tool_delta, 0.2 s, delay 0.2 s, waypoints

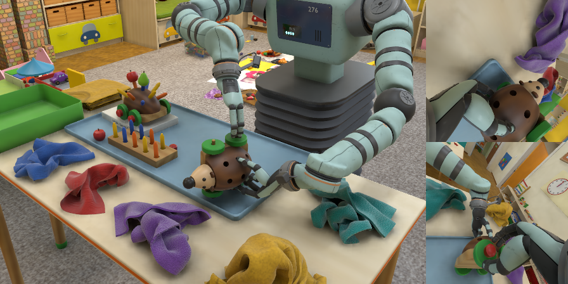R 46 439 879, 2 100 1, 7 1 -100, 36, tips 13 15 105, 20 64 105, 6 64 105. L 53 522 821, -80 -20 56, 16 -98 -12, 34, tips 13 -7 104, 14 -69 105, 6 -38 53. Base. Camera 609, 0 47 88, 100 1 0

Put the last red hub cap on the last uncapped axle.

R473458490499501541499t500500500i500500500m500499500 L500501500500500500485t499471494i502524497m500500500 B500500500
